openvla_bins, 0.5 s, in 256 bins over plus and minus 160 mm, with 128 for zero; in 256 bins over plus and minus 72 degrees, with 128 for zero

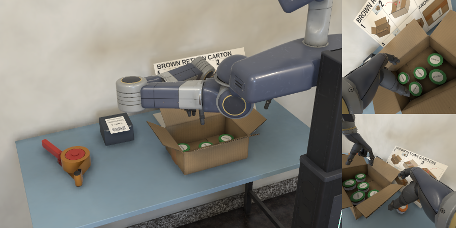R 327 -64 1791, -52 79 34, -69 -62 38, 93, tips 15 -7 125, 24 101 125, 6 101 125, -10 41 66, -22 39 60. L 95 11 1725, 8 94 33, 32 29 -90, 93, tips 15 7 124, 24 -101 126, 6 -101 125, -10 -41 66, -21 -39 59. Base. Camera 1053, -2 -86 -51

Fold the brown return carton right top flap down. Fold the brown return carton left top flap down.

128 142 118 154 113 109 246 128 128 128 128 128 128 128 128 128 128 128 128 128 128 128 78 119 119 126 160 141 247 128 128 128 128 128 128 128 128 128 128 128 128 128 128 128 128 128 128
